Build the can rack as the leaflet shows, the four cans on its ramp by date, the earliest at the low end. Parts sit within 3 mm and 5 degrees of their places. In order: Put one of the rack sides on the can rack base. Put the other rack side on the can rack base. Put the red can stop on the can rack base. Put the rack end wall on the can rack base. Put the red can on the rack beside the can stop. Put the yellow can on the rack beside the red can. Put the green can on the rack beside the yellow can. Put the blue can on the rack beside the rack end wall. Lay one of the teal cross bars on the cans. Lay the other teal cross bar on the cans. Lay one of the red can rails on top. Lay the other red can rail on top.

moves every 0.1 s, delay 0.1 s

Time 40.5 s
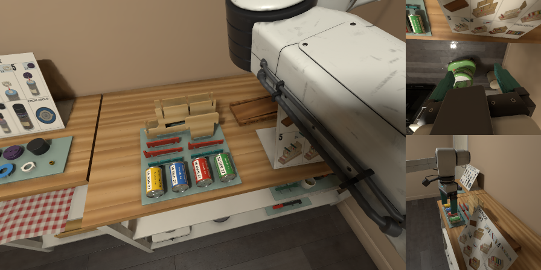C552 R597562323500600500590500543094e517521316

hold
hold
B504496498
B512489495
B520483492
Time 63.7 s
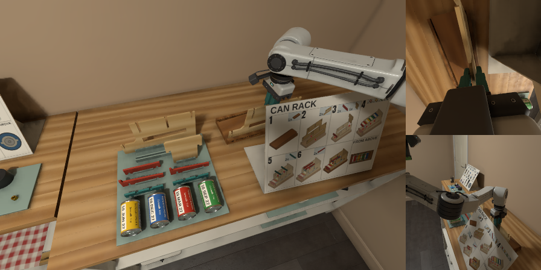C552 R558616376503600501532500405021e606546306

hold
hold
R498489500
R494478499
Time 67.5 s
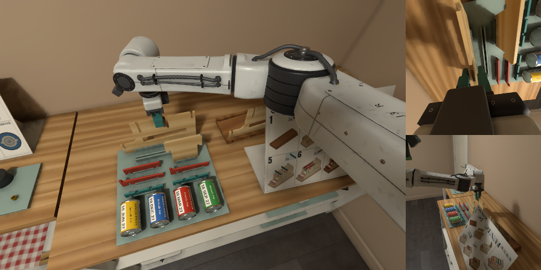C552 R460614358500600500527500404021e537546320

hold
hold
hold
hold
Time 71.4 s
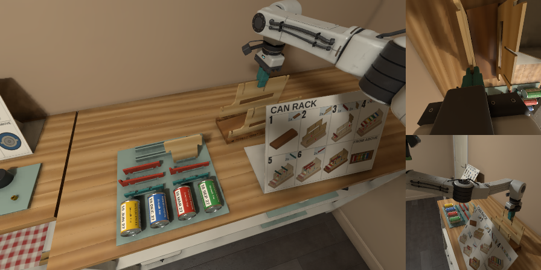C552 R552607400496600499533500406005e580541319

R500508500
R500507500
R501506500
R502505501
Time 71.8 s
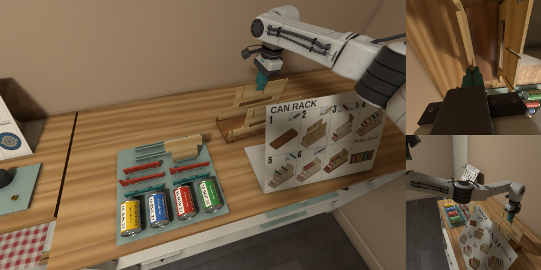C552 R552611400496600499533500405005e579543319

R502504501
R501503500
R500503500
R499504499501500499500
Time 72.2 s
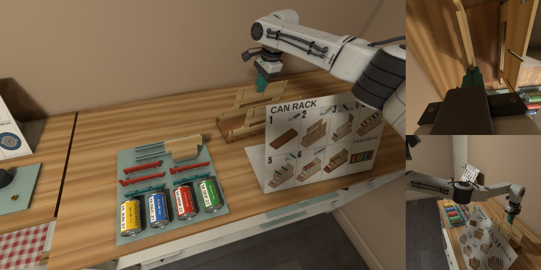C552 R553613400495600499533500406005e578544319

R497504499501500497500
R497504499e498498501
R497504499501500498500
hold
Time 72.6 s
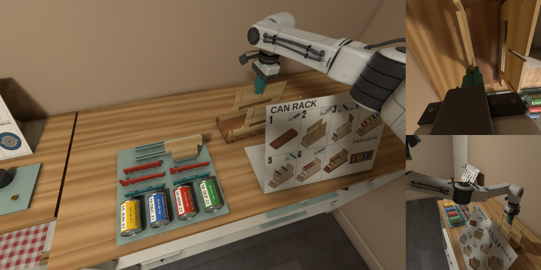C552 R551615400499600500533500405005e578544319

hold
hold
hold
R500500500500500501516
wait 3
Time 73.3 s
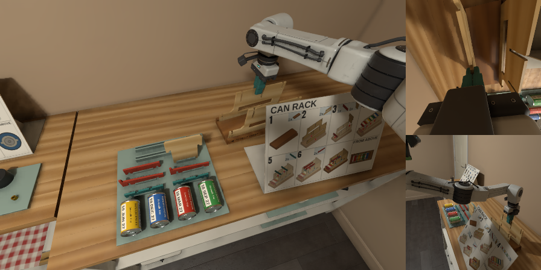C552 R551615400500600500532500405005e578544319

hold
R500500499500500500500
hold
hold
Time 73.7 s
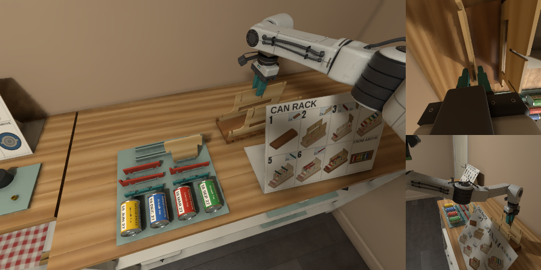C552 R551615400499600500532500405021e578544319

R500499500
hold
hold
R498489499
R494477496
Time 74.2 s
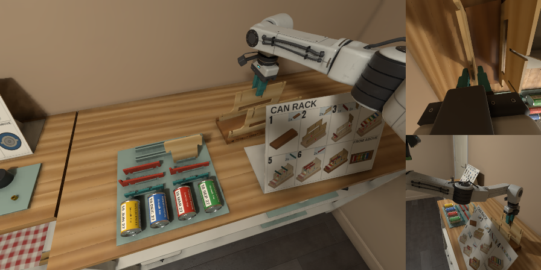C552 R551614400499600500533500405021e579544319

R483468488
R470466480
R459472474500501500500e507487500
R453481470e502489501
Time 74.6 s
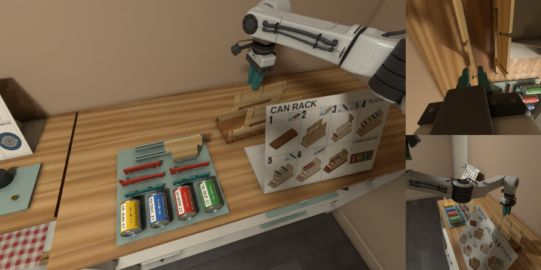C552 R539601392500600501532501405021e584538318

R450490467499501500500e496496502
R449496467e490502503
R449498468e486502504
R449500467e483502505
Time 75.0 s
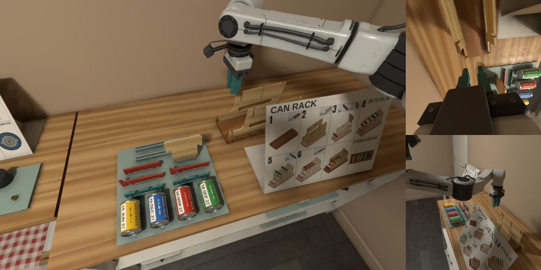C552 R517598378500600500531500405021e581538319

R449502466499501500500e480503505
R449502467e476504505
R449501467500501500500e473504505
R449502467e470503505
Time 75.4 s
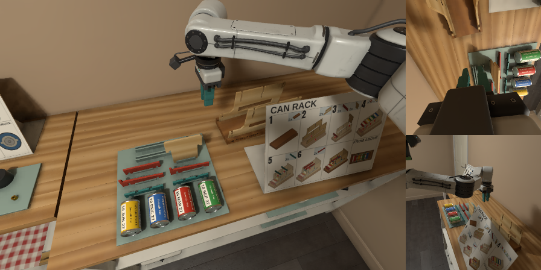C552 R495599363500600500530500405021e570539322

R449505467500501501500e468505504
R450507468e465506503
R450510468500501500500e462507501
R451513468e460509499
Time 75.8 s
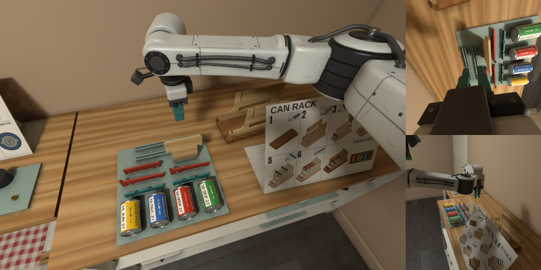C552 R473602349500600500528500404021e555541323

R452518468e459510497
R454524470e460514494
R458531473500501501500e463519491
R463538476e465521489
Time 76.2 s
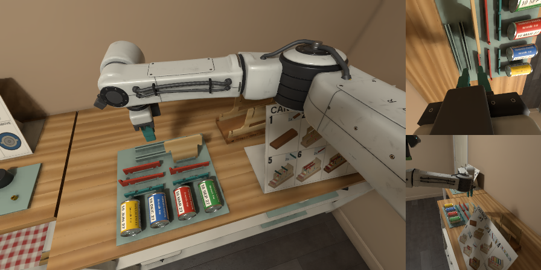C552 R453612336500600500527500404021e537547320

R472545482e470522488
R481548487
R490540493
R496528497
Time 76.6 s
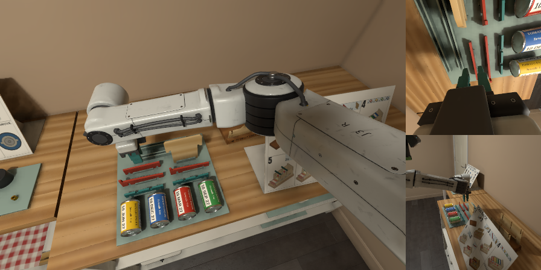C552 R444631330500600500527500404021e527557315

R499514500
hold
hold
hold
R501506500
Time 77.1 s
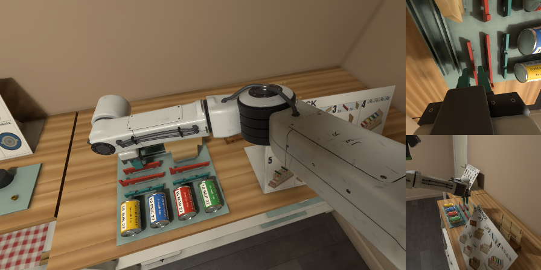C552 R443635330499600500527500404021e527559314

R501512500
R501516499500500499500
R501515500e496504497
R500513499e497504497
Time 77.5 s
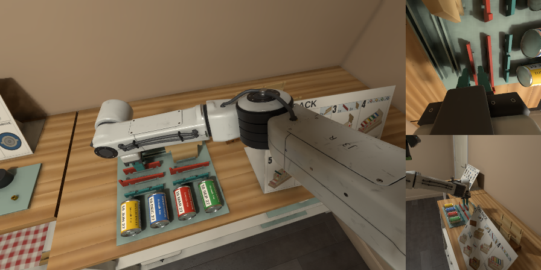C552 R444640330500600500527500404021e525562312

R500508500e499503498
R500504499
hold
R500500500
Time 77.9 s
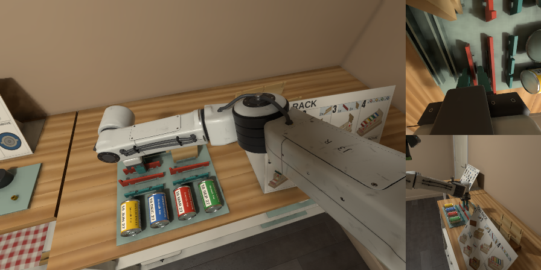C552 R444643330500600500527500404021e525563312

R500500500500500500478
hold
hold
hold
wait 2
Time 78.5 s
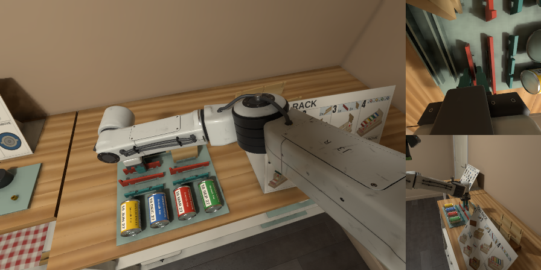C552 R444644330500600500527500404007e525563312

hold
hold
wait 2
R501488500
R501474500
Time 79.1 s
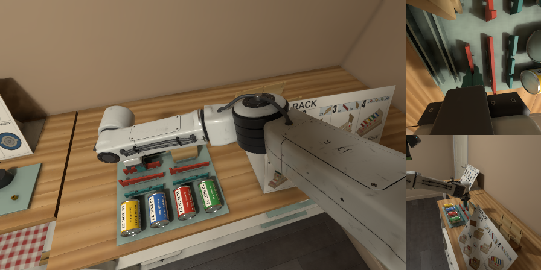C552 R444643330500600500527500404005e525562312

R501458501e508480510
R502448502500499500500e509471513
R506442503500497500500e512470513
R509440505500494500500e514470512
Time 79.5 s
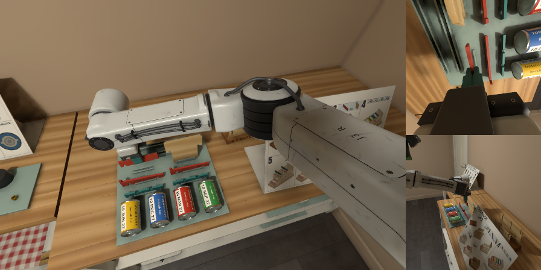C552 R445624331500600501528501404005e530552317

R515441509499490500500e517468512
R522446513499487499500e520468511
R532456519500481499500e530475509
R541469524500475500500e537481508
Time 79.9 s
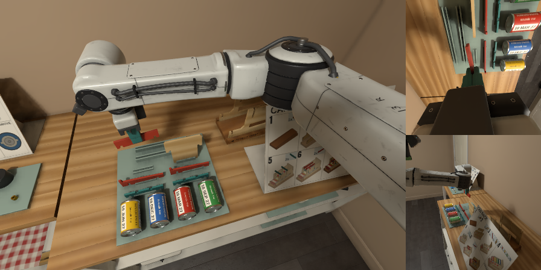C552 R452600335500600501544501410005e540539322

R547487528499472500500e542490505
R549501529499471499500e540498502
R550508530500470499500e539500500
R550511530500470500500e538503498
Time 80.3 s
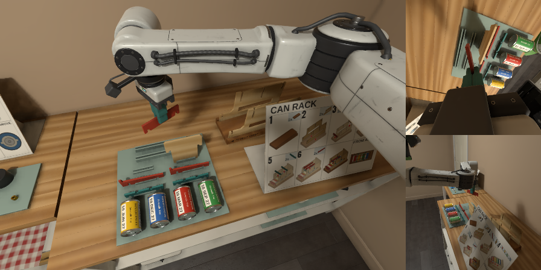C552 R473596347500600500577500436005e558537323

R550512530500470500500e537503496
R550514530501470500500e534503495
R550517529501470500500e531506494
R550519529500471500500e528507493
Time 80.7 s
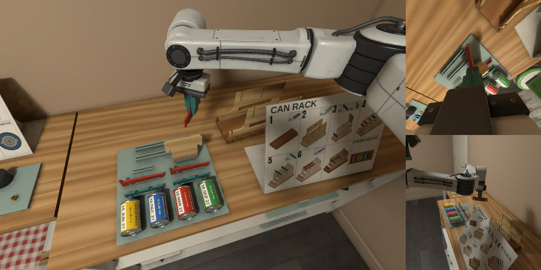C552 R495602361500600500597500476005e573539321

R548524528500472499500e523508493
R545529526500473499500e518510493
R538536522501476500500e511515495
R531540518501481500500e507518494
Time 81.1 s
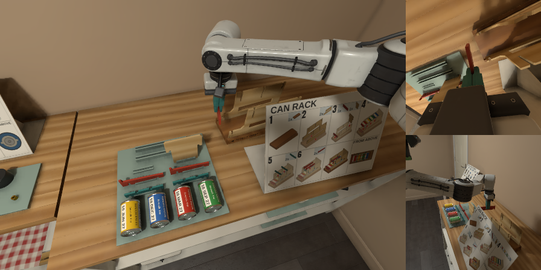C552 R515614372500600500599500517005e581543318

R519536511500488500500e501516496
R508526505500495500500
R501513501
R500504499
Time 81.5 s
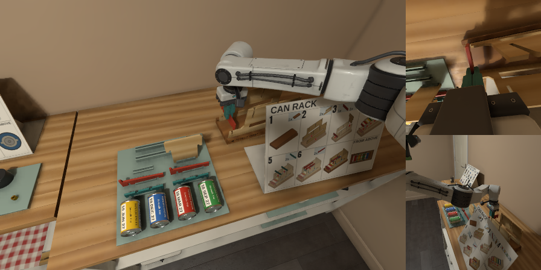C552 R522627377500600500595500532005e581549317

hold
hold
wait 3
R499500500
hold
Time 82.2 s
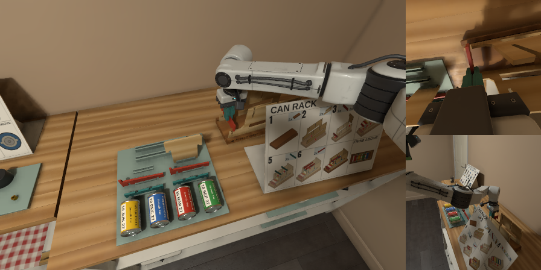C552 R522628376500600500595500531005e581549317

hold
hold
R500499500500499500500e500490502
Re497476506
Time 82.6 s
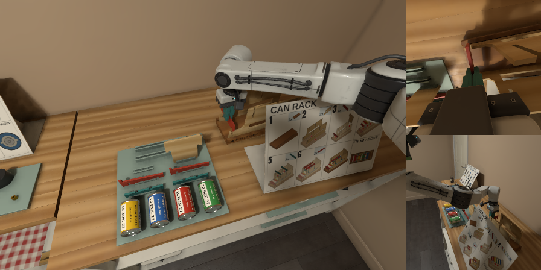C552 R522628377500600500595500532005e580548317

Re494466508
Re490462508
Re487464507
Re484466506
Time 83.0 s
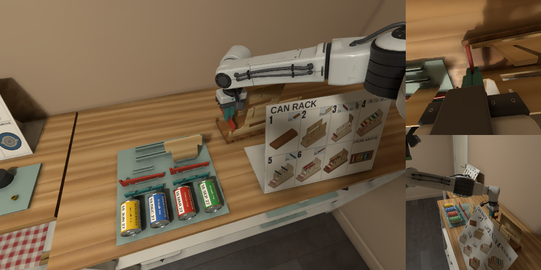C552 R521628377500600500595500532005e576533321

R500500499
hold
hold
hold
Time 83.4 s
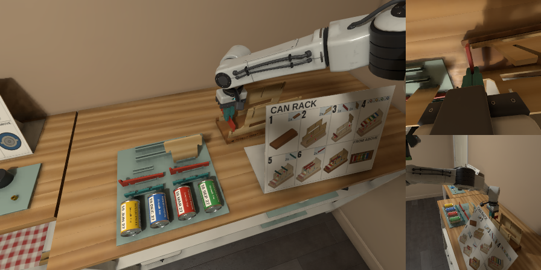C552 R521628376500600500595500532005e574528322

Re460455504
Re436438504
R501495505
hold
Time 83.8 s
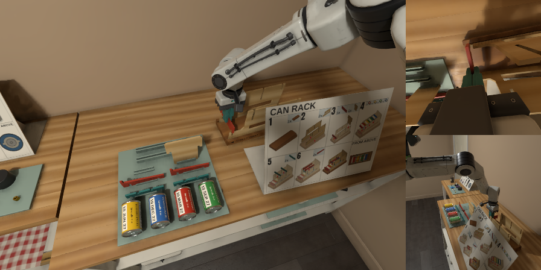C552 R521628377500600500595500532005e558513323

hold
hold
hold
R500502499
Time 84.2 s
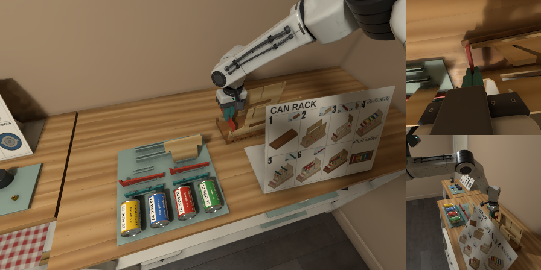C552 R522628377500600500595500532005e558513323

R500505499
R500507499e504507500
R500506499e507510501
R500505499e506509501
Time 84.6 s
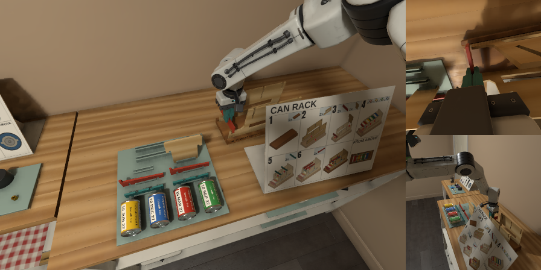C552 R521630376500600500595500532005e559516323

R500505500e505507500
R500505500e506508500
R500505500e505508500
R500506500e505509500
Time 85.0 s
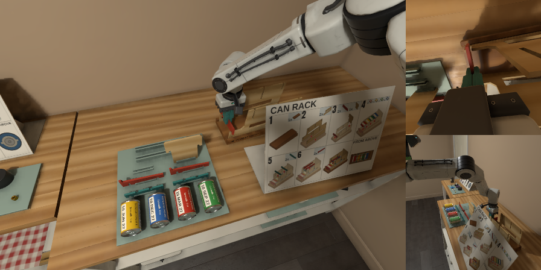C552 R521633376500600500595500532005e561519323

R500506500e506510500
R500507499
R499509499
R499508499e504511500
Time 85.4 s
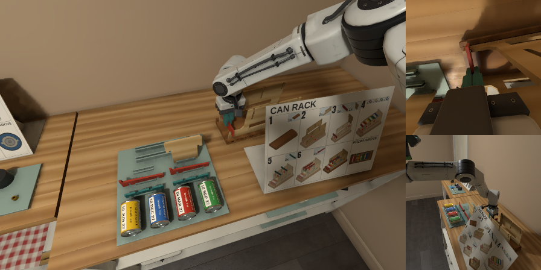C552 R522636376500600500595500532005e562524323

R500507500e506512501
R500506500e506510500
R500505500e505508499
hold
